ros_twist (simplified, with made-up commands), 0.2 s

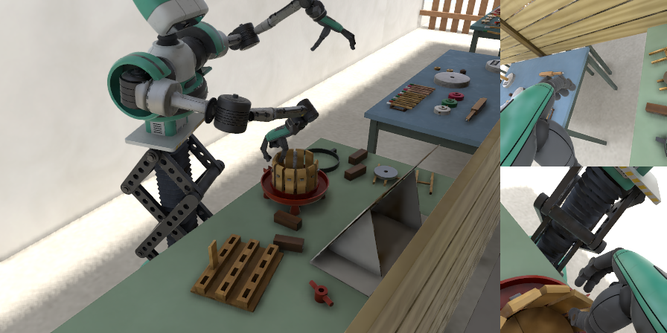R 362 48 912, -3 0 -100, -100 1 3, 29, tips 15 25 124, 24 68 125, 6 68 125, -10 41 61, -21 39 54. L 485 457 1193, -1 0 -100, -94 -34 1, 96, tips 15 32 111, 21 -125 111, 4 -125 113, -12 -126 108, -30 -122 88. Base. Camera 733 -1251 1695, -29 81 -52, 95 32 -3

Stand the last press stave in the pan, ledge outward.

right_twist: {linear: {x: 0.000, y: 0.000, z: 0.000}, angular: {x: 0.00, y: 0.00, z: 0.00}}
right_gripper: {position: 0.030}
right_thumb: {thumb_x: 0.000, thumb_y: 0.000, thumb_z: 0.000}
right_index: {index_x: 0.000, index_y: 0.000, index_z: 0.000}
right_middle: {middle_x: 0.000, middle_y: 0.000, middle_z: 0.000}
right_ring: {ring_x: 0.000, ring_y: 0.000, ring_z: 0.000}
right_little: {little_x: 0.000, little_y: 0.000, little_z: 0.000}
left_twist: {linear: {x: 0.000, y: 0.000, z: 0.000}, angular: {x: 0.00, y: 0.00, z: 0.00}}
left_gripper: {position: 0.096}
left_thumb: {thumb_x: 0.000, thumb_y: 0.000, thumb_z: 0.000}
left_index: {index_x: 0.000, index_y: 0.000, index_z: 0.000}
left_middle: {middle_x: 0.000, middle_y: 0.000, middle_z: 0.000}
left_ring: {ring_x: 0.000, ring_y: 0.000, ring_z: 0.000}
left_little: {little_x: 0.000, little_y: 0.000, little_z: 0.000}
cmd_vel: {linear: {x: 0.000, y: 0.000}, angular: {z: 0.00}}
